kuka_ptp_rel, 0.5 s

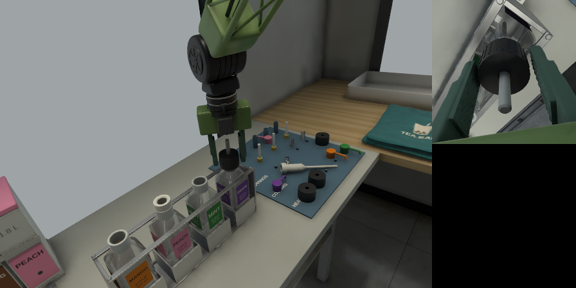R joints -3 36 95 0 49 27, 879 47 167, 0 0 -100, -39 -92 0, 54. Torso joints 543. Base. Camera 423 266 500, 80 -34 -49, -45 -89 -13

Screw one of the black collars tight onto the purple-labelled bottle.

PTP_REL {A1 -0.01, A2 0.03, A3 -0.09, A4 0.01, A5 0.08, A6 -43.57}
